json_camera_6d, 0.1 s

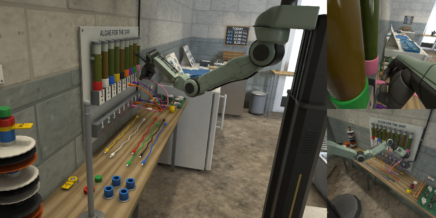R -151 -201 1758, -52 71 47, 36 -32 88, 0, tips 19 47 127, 24 74 131, 8 54 76, -14 51 67. Camera 1400, 5 -95 -31
{"arm": {"position": [-0.151, -0.201, 1.758], "rotation": [-0.776, -0.625, 0.088, 0.357, -0.320, 0.877], "gripper": 0.000, "thumb": [0.019, 0.047, 0.127], "index": [0.024, 0.074, 0.131], "middle": [0.008, 0.054, 0.076], "ring": [-0.014, 0.051, 0.067]}}

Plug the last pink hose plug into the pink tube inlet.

{"arm": {"position": [-0.151, -0.200, 1.758], "rotation": [-0.777, -0.624, 0.087, 0.356, -0.321, 0.878], "gripper": 0.000, "thumb": [0.026, 0.069, 0.114], "index": [0.029, 0.050, 0.116], "middle": [0.008, 0.054, 0.076], "ring": [-0.014, 0.051, 0.067]}}
